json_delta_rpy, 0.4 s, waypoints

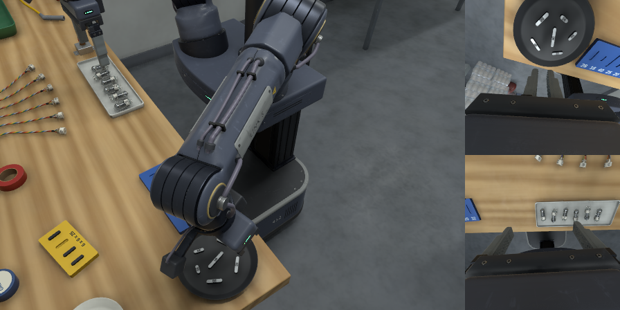R 445 4 991, 0 0 -100, 0 -100 0, 110. L 437 524 886, -37 -9 -93, 21 -98 2, 15. Camera 632 780 1431, -41 -54 -74, -80 60 0

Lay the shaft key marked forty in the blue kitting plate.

{"right": {"position": {"x": -0.2, "y": 0.1, "z": 0.0}}, "left": {"position": {"x": 46.2, "y": -7.9, "z": -43.8}, "rotation": {"roll": -0.2, "pitch": 3.9, "yaw": 2.3}}}
